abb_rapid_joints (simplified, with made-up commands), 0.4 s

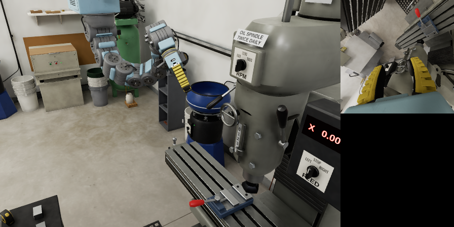R joints -4 19 -31 30 -69 -39 -80, 734 139 1511, 68 11 -72, -65 54 -53, 62. Torso joints 558. Base. Camera 1462 -345 1869, -77 44 -47, 49 87 1
MoveAbsJ [-3.8,19.1,-31.4,29.5,-68.5,-38.8,-80.1], v10, fine, tool0;
g_MoveTo 62.5;
Set_torso [557.5];
Set_base [0.0,0.0,0.0];

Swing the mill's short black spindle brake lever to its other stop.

MoveAbsJ [-3.7,19.1,-31.4,29.5,-68.5,-38.8,-80.1], v200, fine, tool0;
g_MoveTo 61.9;
Set_base [1.9,68.5,0.0];
